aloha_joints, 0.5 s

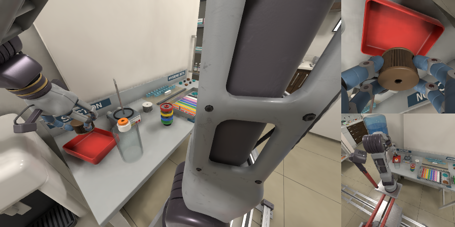R joints -24 -5 120 -25 61 -4, 712 70 123, 25 -30 -92, 78 63 0, 38, tips 19 -26 145, 18 28 146, -18 28 145, -18 -27 145. Torso joints 218. Base. Camera 304 120 358, 51 -65 -57, -79 -61 0
[-0.414, -0.089, 2.089, -0.438, 1.071, -0.068, 0.30, 0.019, -0.026, 0.145, 0.018, 0.028, 0.146, -0.018, 0.028, 0.145, -0.018, -0.027, 0.145, 0.218, 0.000, 0.000, 0.000]

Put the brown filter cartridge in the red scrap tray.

[-0.408, -0.016, 2.214, -0.486, 0.891, 0.027, 0.18, 0.018, 0.006, 0.130, 0.020, -0.021, 0.117, -0.017, -0.021, 0.117, -0.017, 0.020, 0.119, 0.218, 0.000, 0.000, 0.000]
